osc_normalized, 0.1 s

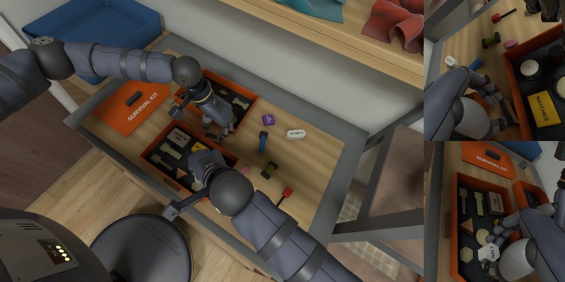R 391 -106 102, 0 -1 -100, 53 85 0, 24, tips 14 25 125, 24 63 126, 6 64 125, -10 42 59, -21 41 53. L 546 -52 67, -2 7 -100, -22 97 7, 24, tips 15 -27 125, 24 -66 125, 7 -66 125, -10 -40 66, -22 -39 59. Base. Camera 254 -207 642, 40 22 -89, 56 -83 4

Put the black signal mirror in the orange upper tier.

[-0.015, 0.013, -0.074, 0.000, 0.003, 0.014, 0.81, 0.000, 0.000, 0.000, 0.000, 0.000, 0.000, 0.000, 0.000, 0.000, 0.000, 0.000, 0.000, 0.000, 0.000, 0.000, 0.000, 0.000, 0.000, 0.000, 0.000, 0.000, 0.49, 0.000, 0.000, 0.000, 0.000, 0.000, 0.000, 0.000, 0.000, 0.000, 0.000, 0.000, 0.000, 0.000, 0.000, 0.000, 0.000, 0.000, 0.000]
